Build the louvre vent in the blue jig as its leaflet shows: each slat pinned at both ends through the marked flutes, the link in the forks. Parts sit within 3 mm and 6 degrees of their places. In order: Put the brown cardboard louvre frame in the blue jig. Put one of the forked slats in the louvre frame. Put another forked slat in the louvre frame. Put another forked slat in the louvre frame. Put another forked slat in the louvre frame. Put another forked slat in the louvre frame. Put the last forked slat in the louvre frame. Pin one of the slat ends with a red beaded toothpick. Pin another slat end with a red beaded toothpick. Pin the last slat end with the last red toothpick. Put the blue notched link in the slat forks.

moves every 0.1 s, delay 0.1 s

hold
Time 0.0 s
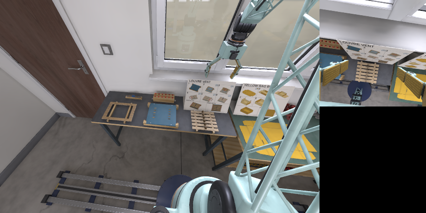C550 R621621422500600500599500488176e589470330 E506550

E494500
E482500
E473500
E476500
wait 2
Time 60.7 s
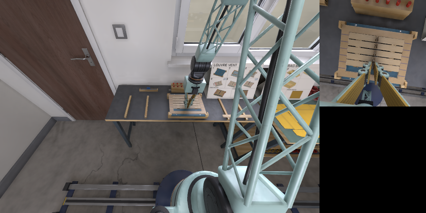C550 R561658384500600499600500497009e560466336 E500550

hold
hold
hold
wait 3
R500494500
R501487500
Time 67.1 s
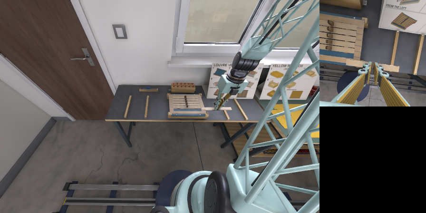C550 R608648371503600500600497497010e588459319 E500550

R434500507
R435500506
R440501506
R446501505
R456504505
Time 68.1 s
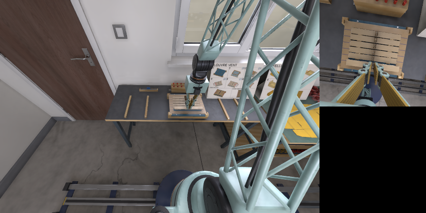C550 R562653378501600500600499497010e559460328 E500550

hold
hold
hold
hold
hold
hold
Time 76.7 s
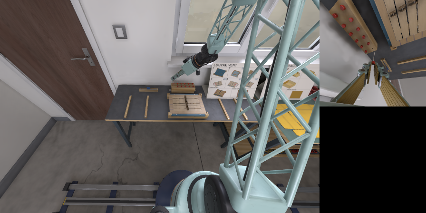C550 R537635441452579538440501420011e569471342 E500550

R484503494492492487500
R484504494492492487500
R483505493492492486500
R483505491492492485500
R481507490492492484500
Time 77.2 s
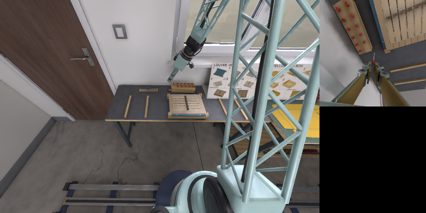C550 R529636438467592519452501412011e557471343 E500550

R480508488491491482500
R478511486491491480500
R476513484491490477500
R475515482492490475500
R475517479493489473500
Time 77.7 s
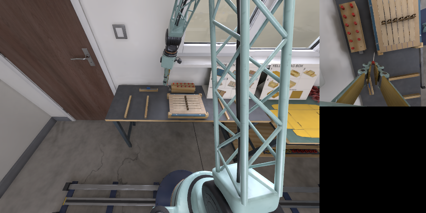C550 R519640432495600501467499406011e538475346 E500550

R476518477494489471500
R477519476495490471500
R479520477497490471500
R483519478497491473500
R486517480498492476500
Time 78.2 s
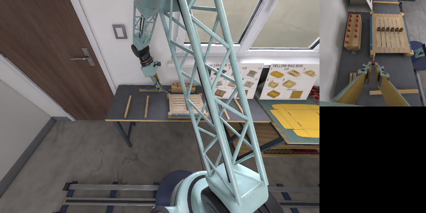C550 R507649422541591494485501401011e507488351 E500550

R490517482498493480500
R493519484498494483500
R497523489498496488500
R500525493499498493500
R503520496
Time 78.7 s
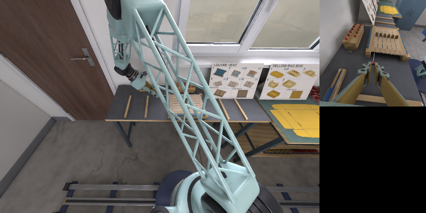C550 R502658414569573498497501400011e484505354 E500550

R502513498500500500500
R501506499
hold
hold
hold
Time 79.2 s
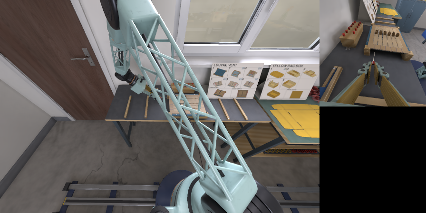C550 R503665413570571498497500400011e481510356 E500550

hold
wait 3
R502500500
R504499500500499500500
R505499500
R505499500
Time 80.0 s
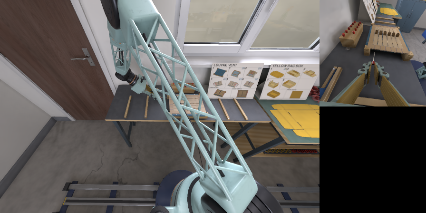C550 R503665413570571498497500400011e482509356 E500550

R506500501
R506500500
R506500500
R506499500
R506499500
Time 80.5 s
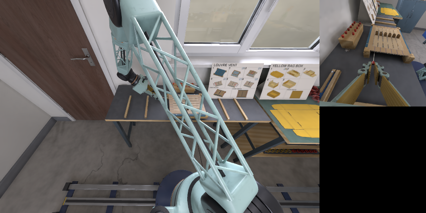C550 R506664413570571498498500400011e484508356 E500550

R506500500
R506500500
R506500501
R506499500
R506500500
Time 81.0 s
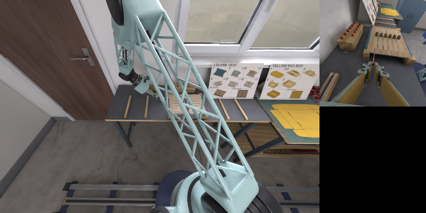C550 R509664413570571498498500400011e486507357 E500550

R506500500
R506500500
R506500500
R505500500
R505500500
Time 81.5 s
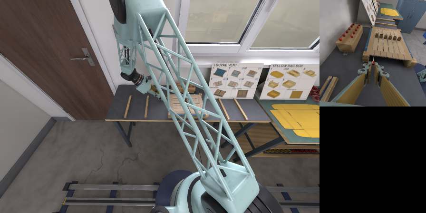C550 R513664413570571498498500400011e487506357 E500550

R506500500
R506500500
R506500500
R506500500
R507500500
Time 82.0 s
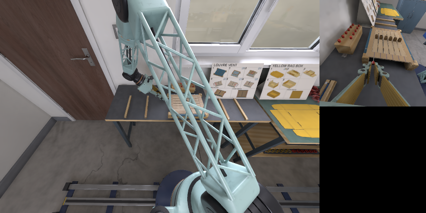C550 R516664413570571498498500400011e489506357 E500550

R506500500
R506500500
R506500500
R506500500
R506500500
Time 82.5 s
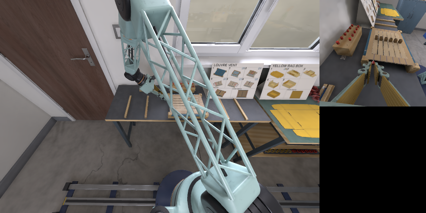C550 R519664413570571499498500400011e491505358 E500550

R505500500
hold
R500500500
hold
hold
hold
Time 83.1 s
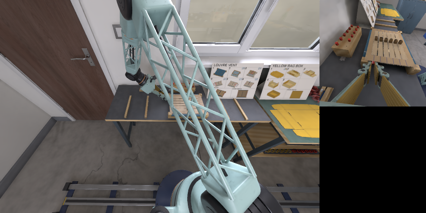C550 R520664413570571498498500400011e492505358 E500550

hold
hold
R500500500500500500510
R500500500500500500504
hold
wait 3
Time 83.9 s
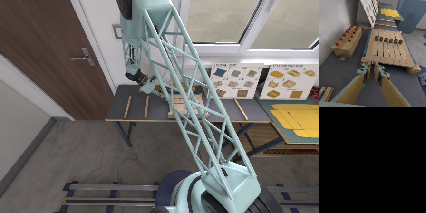C550 R520664413570571498498500400015e492505358 E500550

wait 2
R496495500
R492489500
R493477500
R498469501500500501509
R503470503501502505500
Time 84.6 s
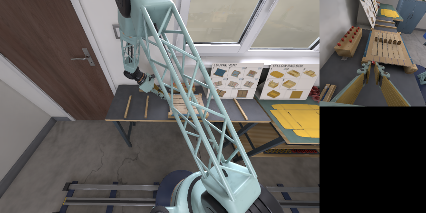C550 R518660413570571499498500400015e492502355 E500550

R507479506501504510500
R511489509501507515500
R514495513501508520500
R517497516502510525500
R519497517503511528500
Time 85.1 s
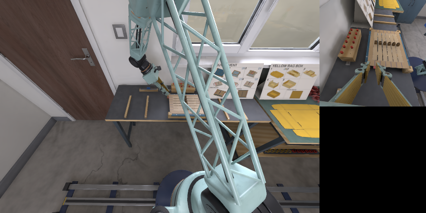C550 R522650416555583496490502401024e507489351 E500550

R520496518505511530500
R520496519506511530500
R520495518507511528500
R517496517507510525500
R516497515507509523500
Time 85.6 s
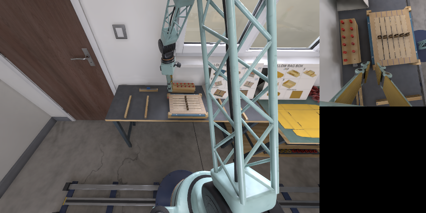C550 R531648425510599498470501405024e537477348 E500550

R515497514507509521500
R515497513508509519500
R513497513508508517500
R513497512508508516500
R513498512508507515500
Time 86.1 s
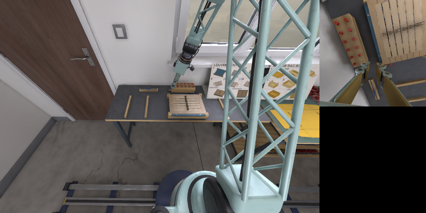C550 R539646432478597512455501410024e557474346 E500550

R513498510509507514500
R512498511509508514500
R512498511509508514500
R512497511509508514500
R512498511509508514500
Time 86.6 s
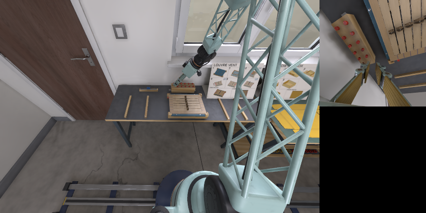C550 R545645437459586530444502417024e571475346 E500550

R512501511509508513500
R510507510508506511500
R507511506505504508500
R503512503503503505500
R501510501
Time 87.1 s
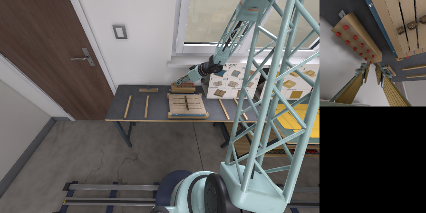C550 R551647442448572545434500424024e582481351 E500550

hold
hold
hold
R500500500
hold
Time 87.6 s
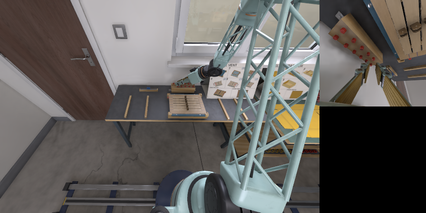C550 R551649442447571547433500426024e583483353 E500550

hold
R500503500
R500507500
R500510501
R500510501
R500508501
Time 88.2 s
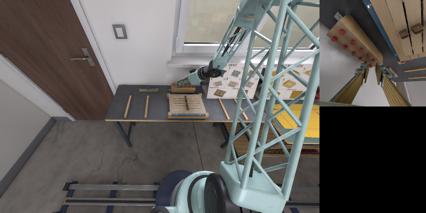C550 R551652443447571547433500425024e584485355 E500550

R500506500
R500503500
hold
hold
R500500500500500500476
hold
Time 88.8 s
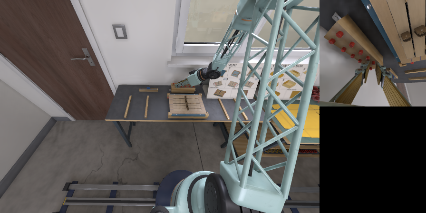C550 R551654443447571547433500426024e584487356 E500550

hold
hold
hold
hold
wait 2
R500491499
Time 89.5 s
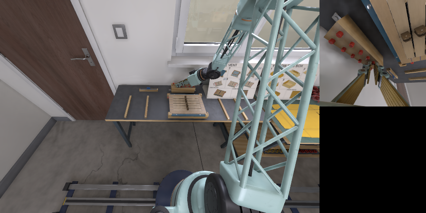C550 R551654443447571547433500426011e584487356 E500550

R500481500
R500466500
R499458500
R496461498498498498500
R492474497496496495500
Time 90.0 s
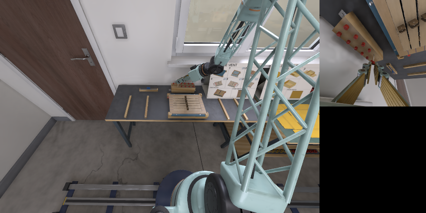C550 R551642443448571548433500426011e582478348 E500550

R485488495494493491500
R482495492492492488500
R480501492491491486500
R480503492491491486500
R480504492491492486500
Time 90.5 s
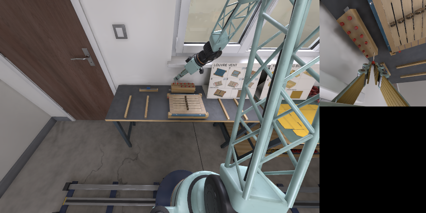C550 R544635440455583533442501419011e571471341 E500550

R479504490491492486500
R479505489491492485500
R478507488491492484500
R477508487491491483500
R475509485491491481500
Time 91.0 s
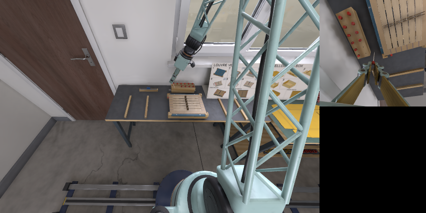C550 R533637434473595514455500411011e556470342 E500550

R474510483492490480500
R473513481492490478500
R472515478492490476500
R471516476493490474500
R472517475494490473500
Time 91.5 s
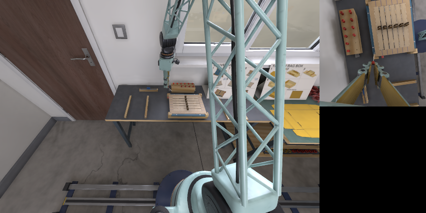C550 R520642426506600497471499404011e533475345 E500550

R474518474496490472500
R476519474497490473500
R478519474497490474500
R482519476497492476500
R486519479498493479500
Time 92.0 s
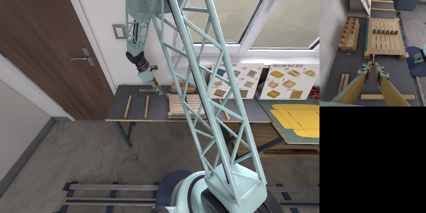C550 R507651413550587495488501401011e501489348 E500550

R491521483498494484500
R496525488499496489500
R500524493499498494500
R502518497
R502510499
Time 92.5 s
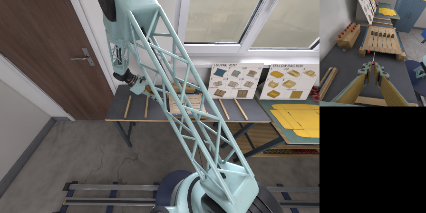C550 R503662406571571498497500400011e481505352 E500550

hold
hold
R500500500500500500500
R500500500
hold
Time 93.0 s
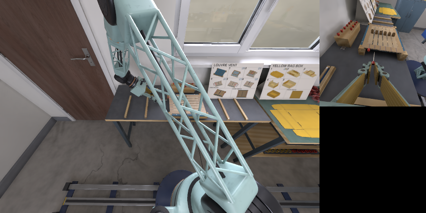C550 R503664406570571498497500400011e481507353 E500550

hold
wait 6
R501500500
R504500500
R506500500500499500500
R506500500
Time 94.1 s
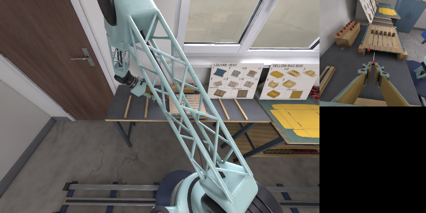C550 R504664406570571498497500400011e481507353 E500550

R505500500
R506501500
R506500500
R506500500
R506500500
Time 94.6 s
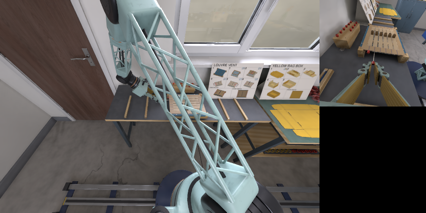C550 R507665406570571499498500400011e483506353 E500550

R506500500
R506500500
R506500500
R506500500
R506500500
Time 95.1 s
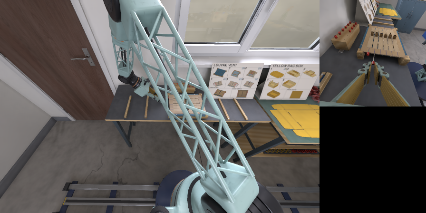C550 R510665406570571499498500400011e484505354 E500550

R506500500
R506500500
R506500500
R506500500
R506500500
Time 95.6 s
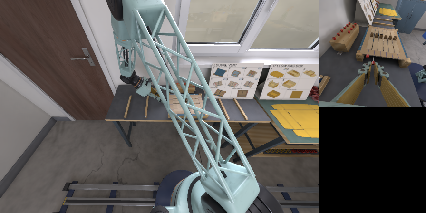C550 R513665406570571499498500400011e486504354 E500550

R506500500
R507500501
R500500500
hold
hold
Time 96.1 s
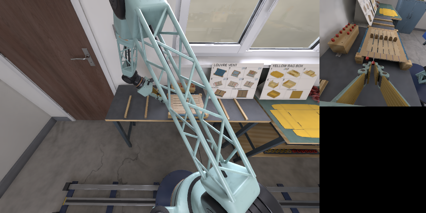C550 R515665406570571499498500400011e487504355 E500550

hold
hold
hold
R498500500
R496500500
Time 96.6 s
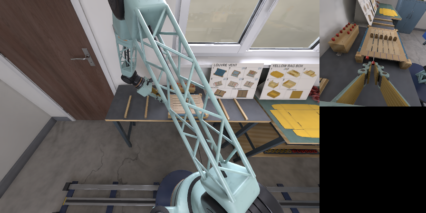C550 R515665406570571499498500400011e487504354 E500550

R496501500
hold
hold
hold
R502500500
R504500500
